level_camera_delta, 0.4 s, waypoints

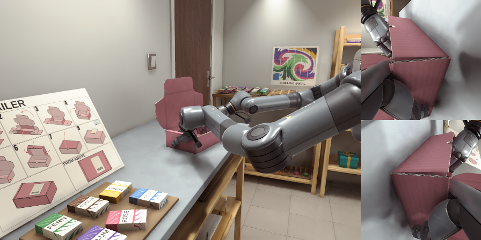R 115 355 1235, -56 67 48, -65 1 -76, 16, tips 15 31 123, 25 66 125, 6 62 123, -14 63 120. L -14 355 1058, -61 67 42, -58 -1 -81, 6, tips 14 -31 124, 24 -52 122, 6 -56 123, -13 -53 120. Base. Camera 1240, 0 24 97, 100 1 0

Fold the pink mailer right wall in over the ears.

R530428487487496487524t501487500i501509500m500513501r499511500 L499515502501501499494t503488497i500504499m500500500r500502499 B500500500
